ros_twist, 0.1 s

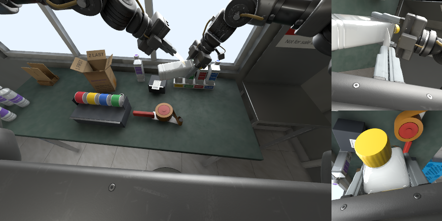R 590 -63 1078, 1 46 -89, -96 -24 -14, 53. L 554 7 1191, 27 -70 -66, 7 -67 74, 0. Base. Camera 124 5 1425, 56 4 -83, 6 -100 0

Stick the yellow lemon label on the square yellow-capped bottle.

right_twist: {linear: {x: 0.000, y: 0.000, z: 0.000}, angular: {x: 0.00, y: 0.00, z: 0.00}}
right_gripper: {position: 0.043}
left_twist: {linear: {x: 0.000, y: 0.000, z: 0.000}, angular: {x: 0.00, y: 0.00, z: 0.00}}
left_gripper: {position: 0.000}
cmd_vel: {linear: {x: 0.133, y: 0.000}, angular: {z: -0.06}}
